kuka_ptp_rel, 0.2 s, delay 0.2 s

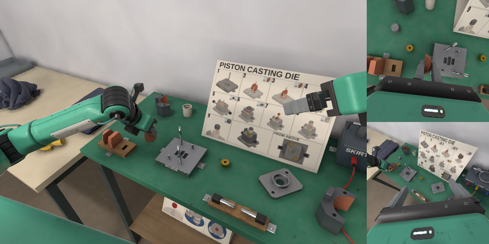R joints 55 67 -10 133 -90 89 25, 474 -297 390, 65 39 -66, 52 -85 1, 110. L joints 60 39 -60 116 -132 90 52, 608 150 119, 48 -9 -87, -21 -98 -1, 18. Torso joints 639. Base. Camera 89 -202 622, 73 32 -61, 34 -94 -9

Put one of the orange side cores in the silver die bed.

R: PTP_REL {A1 0.06, A2 -0.03, A3 -0.05, A4 0.03, A5 -0.02, A6 0.03, A7 0.04}
L: PTP_REL {A1 -0.09, A2 -5.05, A3 -2.29, A4 -3.12, A5 -2.87, A6 0.10, A7 1.95}
L: GRIP(0.0)
